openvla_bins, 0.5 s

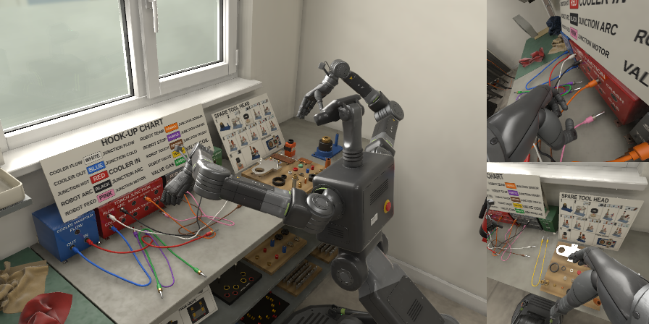R 285 -204 1764, -16 97 -16, -71 0 70, 96, tips 15 -12 123, 21 106 124, 4 106 125, -13 107 122, -28 104 102. L -272 155 1591, -19 79 58, 63 -35 69, 9, tips 18 -30 106, 18 -65 107, 6 -43 74, -10 -41 66, -22 -39 60. Base. Camera 974, 2 -88 -47

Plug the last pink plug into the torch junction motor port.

128 128 128 128 128 128 255 128 128 128 128 128 128 128 128 128 128 128 128 128 128 128 118 168 159 127 124 126 24 128 128 128 128 128 128 128 128 128 128 128 128 128 128 128 128 128 128
